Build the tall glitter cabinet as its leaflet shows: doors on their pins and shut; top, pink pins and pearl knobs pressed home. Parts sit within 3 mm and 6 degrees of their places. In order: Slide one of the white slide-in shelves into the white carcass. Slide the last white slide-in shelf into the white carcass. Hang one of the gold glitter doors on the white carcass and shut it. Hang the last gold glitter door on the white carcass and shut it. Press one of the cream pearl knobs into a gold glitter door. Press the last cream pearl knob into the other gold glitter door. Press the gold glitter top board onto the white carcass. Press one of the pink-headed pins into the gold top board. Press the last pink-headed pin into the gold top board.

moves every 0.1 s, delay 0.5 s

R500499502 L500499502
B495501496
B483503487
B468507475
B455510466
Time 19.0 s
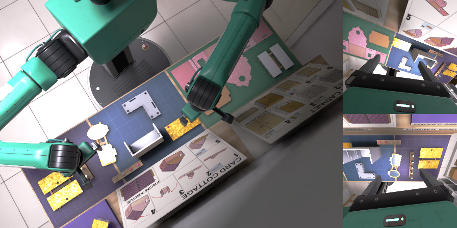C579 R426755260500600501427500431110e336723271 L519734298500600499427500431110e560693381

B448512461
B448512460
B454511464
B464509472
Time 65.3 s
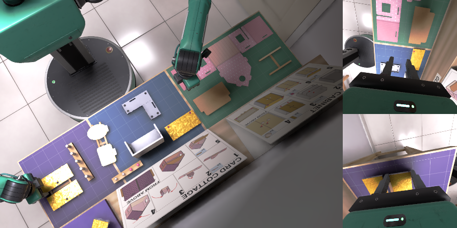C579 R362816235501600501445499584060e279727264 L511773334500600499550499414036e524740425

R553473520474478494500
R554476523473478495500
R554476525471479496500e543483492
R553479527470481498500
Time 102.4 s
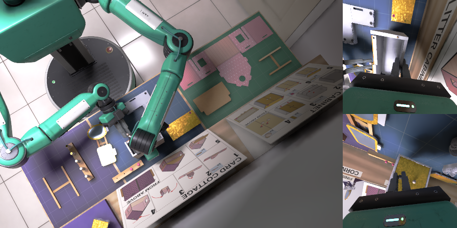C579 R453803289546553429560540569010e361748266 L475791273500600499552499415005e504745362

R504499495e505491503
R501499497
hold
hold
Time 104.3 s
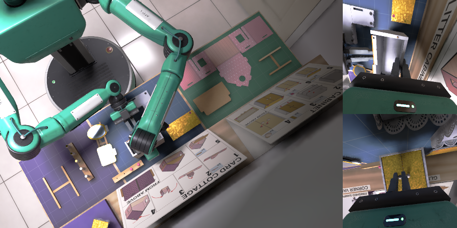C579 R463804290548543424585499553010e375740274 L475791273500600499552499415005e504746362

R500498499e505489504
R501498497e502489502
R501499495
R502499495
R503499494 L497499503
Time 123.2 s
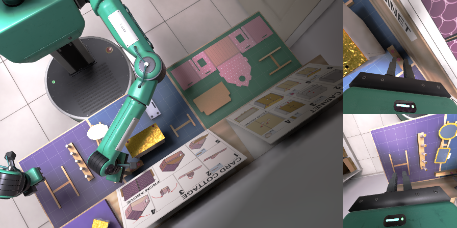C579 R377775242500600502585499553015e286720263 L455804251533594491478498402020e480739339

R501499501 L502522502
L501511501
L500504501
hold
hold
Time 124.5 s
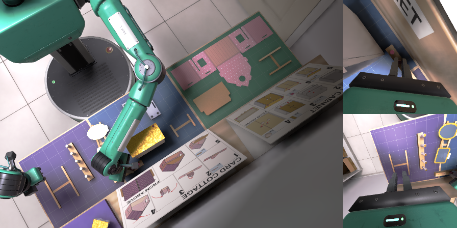C579 R378775242500600502585499553015e286720263 L456813252533594491478499402010e479744339

L498471501
L496464502
L491454505
L488447510
L491445522
L499448534
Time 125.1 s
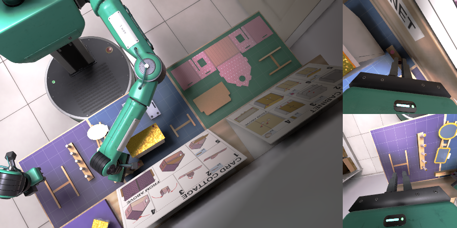C579 R378775242500600502585499553015e286720263 L456808251533594491478498402010e480742339

L508456543
L512466547
L513482541
L511497532
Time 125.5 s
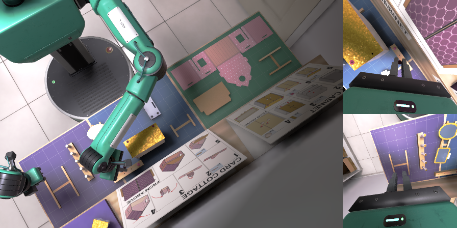C579 R378775242500600502585499553015e286720263 L452788254533594491478498403010e480732340

L507506518
L503508507
hold
hold
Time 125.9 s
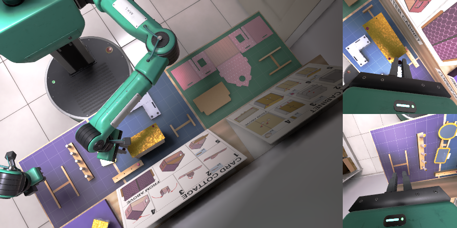C579 R378775242500600502585499553015e286720262 L454772269533594490478498403010e491721350

hold
hold
hold
hold
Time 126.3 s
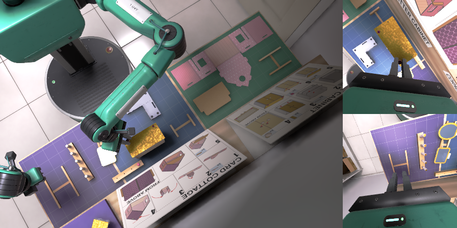C579 R378775242500600502585499553015e286720263 L457774278533594491478499402010e497721356

hold
L499501501501499500500
L498503500
hold
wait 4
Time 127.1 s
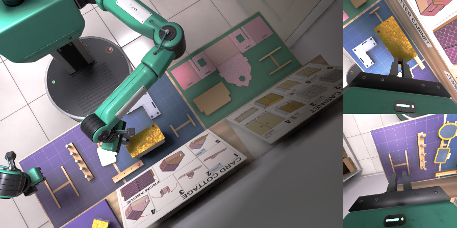C579 R378775242500600502585499553015e286720263 L457774278533594491478499402010e497722356

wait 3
L499500501500501501500
L499501501
L500502502
L500503502
L500503501
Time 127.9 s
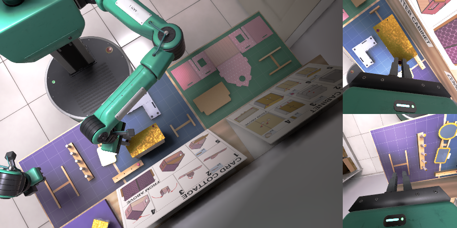C579 R378775242500600502585499553015e286720263 L457775277533594493479500402010e496722355

hold
hold
hold
L500504502
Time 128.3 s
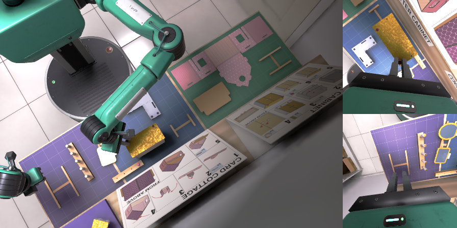C579 R378775242500600502585499553015e286720263 L456775277532594492478500402010e496722355

L500508502
L500511501
L500510501
L500508502
hold
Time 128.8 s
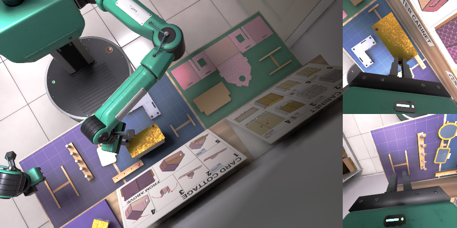C579 R378775242500600502585499553015e286720263 L456776277532594492478500402010e496723355

L501505501
hold
hold
L501503501
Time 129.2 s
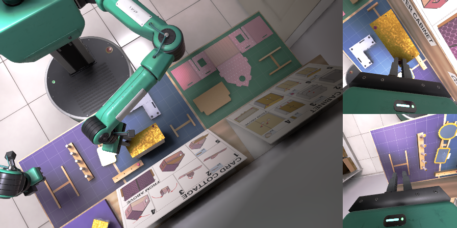C579 R378775242500600501585499553015e286720262 L456779277533594492478499402010e497724355

L501501501
L501500502
L500500502500500500514
hold
hold
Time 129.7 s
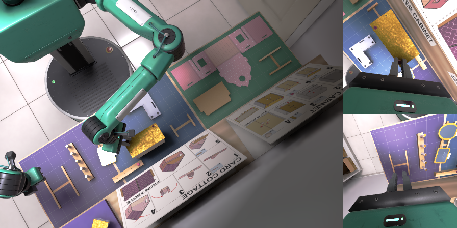C579 R378775242500600501585499553015e286720262 L456779277533594492478499402010e497724355

hold
L501497501
L500486500499499500500
L499476496500498499500
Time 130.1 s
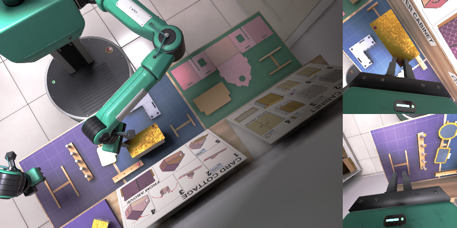C579 R378775242500600502585499553015e286720262 L456779277533594492478500402024e497724355

L492479479500492493497
L487490462501485488496e447483457
L488506452501481484500e433490451
L495519454499481482500
L507535469498484484500
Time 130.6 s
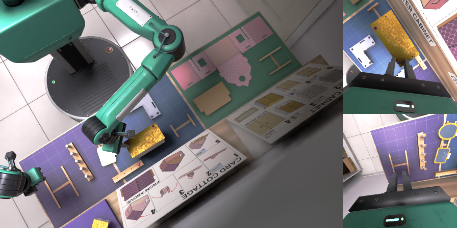C579 R378775242500600502585499553015e286720263 L456777277533594492478499402024e496723355

L518545485498488487500
L525549500498493492500
L526547508498496495500
L520538510
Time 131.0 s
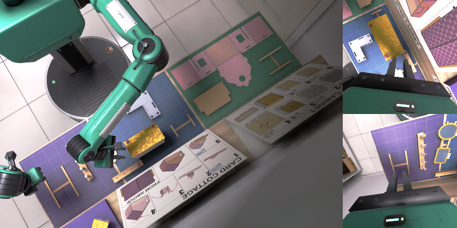C579 R378775242500600501585499553015e286720263 L452773263547588501497503400020e478717340

L513528508
L505516504
L502509502500500500500
hold
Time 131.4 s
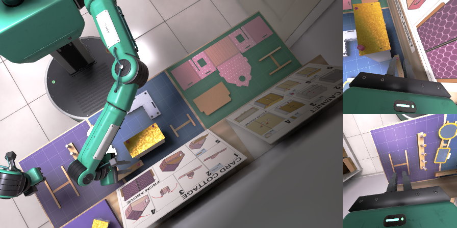C579 R378775242500600502585499553015e287720262 L457788254560579510516501401020e465728331

hold
L500499502
hold
hold
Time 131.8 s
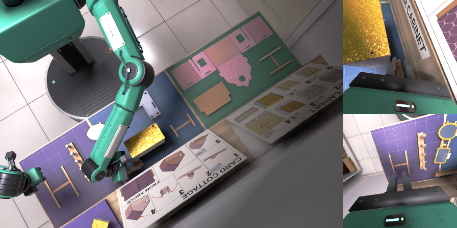C579 R378775242500600502585499553015e286720263 L464803257562577510518499402020e469735332

hold
L500511501
L500522501500500499500
L500521502
L500512501500500500500
hold
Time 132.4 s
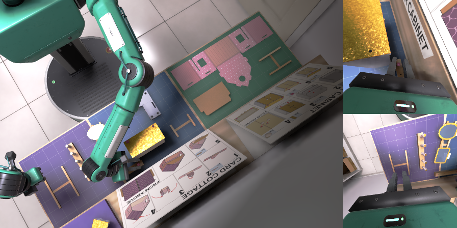C579 R378775242500600502585499553015e286720263 L464804257562577511518499402020e468735332

L500500502
hold
L500499502500500500480
hold
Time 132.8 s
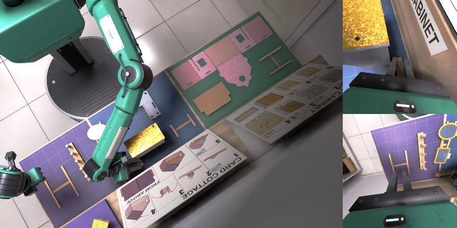C579 R378775242500600502585499553015e286720262 L464811257563577511518499402020e467739332

hold
hold
hold
hold
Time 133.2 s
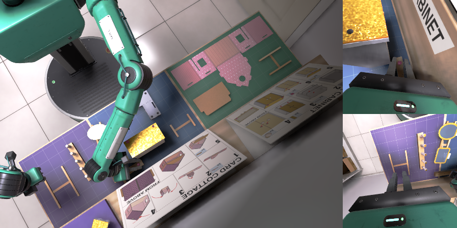C579 R378775242500600502585499553015e286720262 L464812257563577511518499402020e467740331

L500491501
L500481501
L498471500
L494463498
L486452495
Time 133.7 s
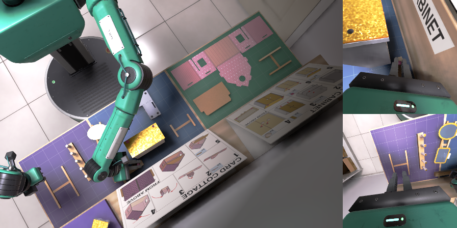C579 R378775242500600502585499553015e286720263 L464812257563577511518499402010e467740331

L481445495
L485441504e491463501
L495442517e501451510
L509448532e516447521
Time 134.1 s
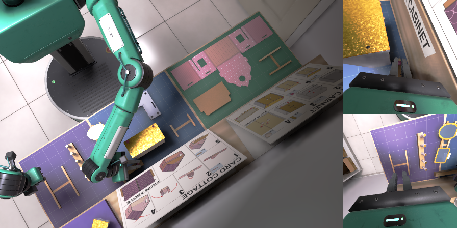C579 R378775242500600502585499553015e286720263 L463804257563577511518499402010e467736332

L521460543e524447530
L530473550e533458536
L535484552e539474539
Re501498500 L539496552
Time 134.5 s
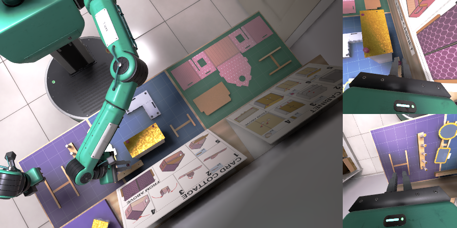C579 R378775242500600502585499553015e286720263 L457781256563577511518499402010e464723332

L539505549
L532514539
L523519526
L511517512
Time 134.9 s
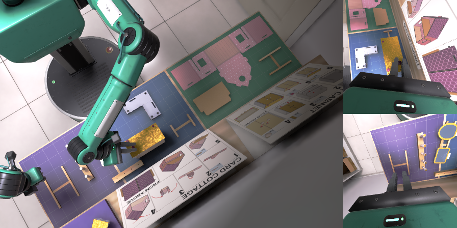C579 R378775242500600502585499553015e286720262 L466766274563577510517499402010e474701344

L504510504
L500504502
hold
hold
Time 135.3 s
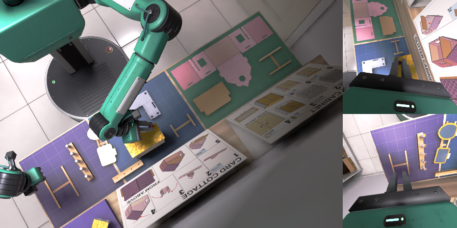C579 R378775242500600502585499553015e286719263 L479768290563577511518499402010e491697360

hold
hold
hold
hold
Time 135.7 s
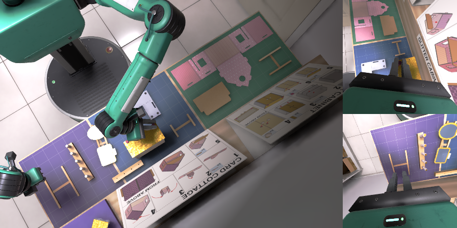C579 R378775242500600502585499553015e286720263 L482773293563577511518499402010e493699362

L499501501
L499502500
hold
L500500501
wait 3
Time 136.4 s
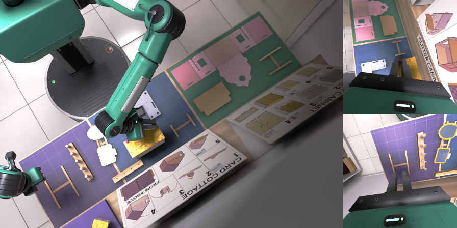C579 R378775242500600502585499553015e286720263 L482773293563577511518499402010e493699362

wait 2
L500499502
L499500502499501501500
L499501502
L500502502
L501503501
L500503501
hold
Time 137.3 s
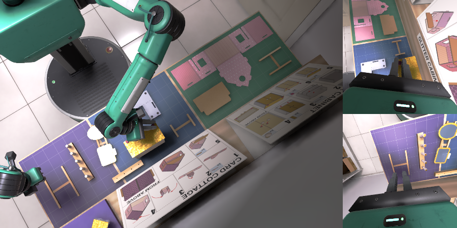C579 R378775242500600502585499553015e286720263 L481774293563577511518499402010e493700361

hold
hold
L500504501
L500508501
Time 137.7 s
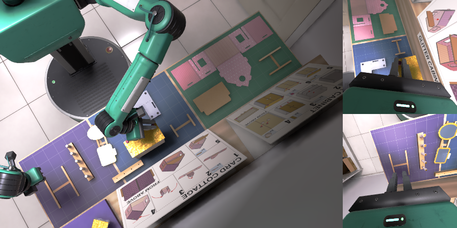C579 R378775242500600502585499553015e286720263 L481774293562577510517499402010e494700362

L500510501
L500510501
hold
hold
hold
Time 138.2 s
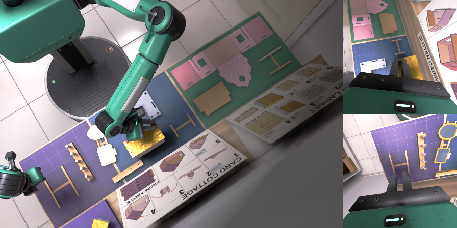C579 R378775242500600502585499553015e286720263 L481776293563577510517499402010e494701361

hold
L500502501
L500500501
hold
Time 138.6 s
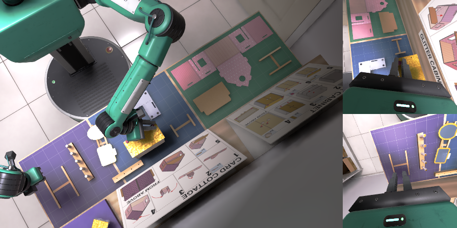C579 R378775242500600501585499553015e286720263 L481778293563577510517499402010e494702360

L500500501500500500514
hold
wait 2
L501496502
L501485503
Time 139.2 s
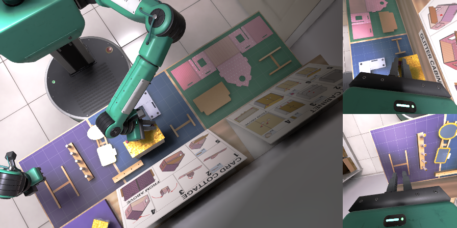C579 R378775242500600502585499553015e286720263 L481778293563577510517499402010e494702361

L500475507500504501500
L499474521499515503503
L498479536499527504510
L498483544499532503500
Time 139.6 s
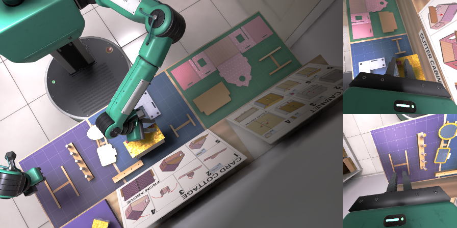C579 R378775242500600502585499553015e286720263 L481778293563577510517499402024e494702360

L498486545500534501516e527492564
L498487543499534499500e524497567
L497488541499531498500
L497490534499525497500
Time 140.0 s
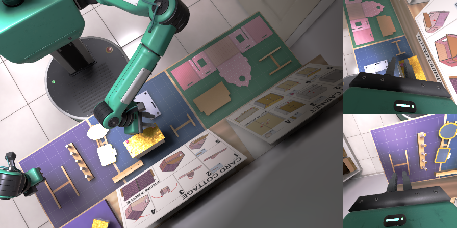C579 R378775242500600502585499553015e286720263 L481770299562579501503499400024e497697367

L498493524499517497500
L499496511499509499500
L499498503
hold
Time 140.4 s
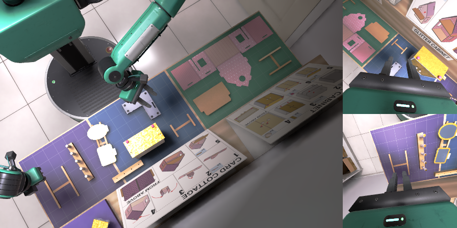C579 R378775242500600502585499553015e286720263 L480764315555579473459498409040e509693396

hold
hold
hold
hold
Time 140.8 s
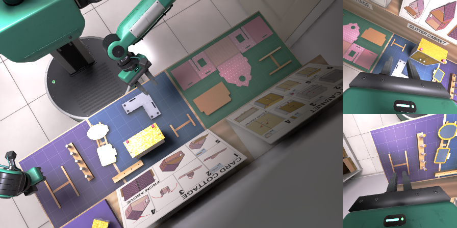C579 R378775242500600501585499553015e286720263 L479761325548576457435498424040e514697414

hold
hold
hold
hold
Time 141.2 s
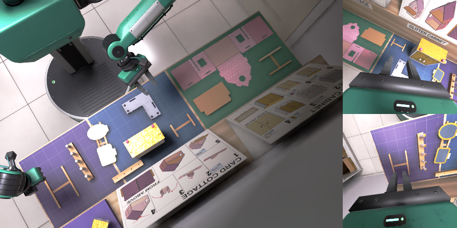C579 R378775242500600502585499553015e286720263 L479761325548577457436498423040e514697414

hold
hold
hold
hold
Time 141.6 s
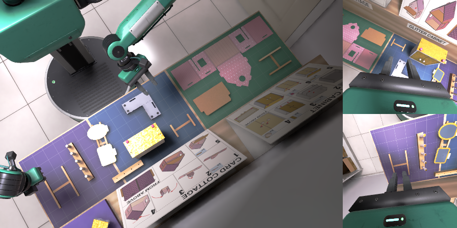C579 R378775242500600502585499553015e286720263 L479761325548577457436498423040e514697414

hold
hold
hold
hold
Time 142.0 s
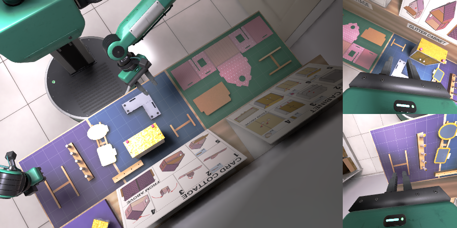C579 R378775242500600502585499553015e286720263 L479761325548577457436498423040e514697414

done
